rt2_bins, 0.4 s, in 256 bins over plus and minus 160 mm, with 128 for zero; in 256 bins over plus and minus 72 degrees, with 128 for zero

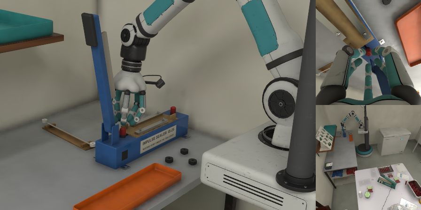R 576 39 927, -1 16 -99, -8 98 16, 34, tips 0 -25 147, 24 -7 147, 14 20 146, -15 21 147, -24 -8 147. Base. Camera -454 1107 1498, 61 -72 -33, -75 -66 5

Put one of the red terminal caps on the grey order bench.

0 128 131 108 128 128 128 235 128 138 128 118 130 128 123 120 128 134 120 128 138 131 127 128 128 128
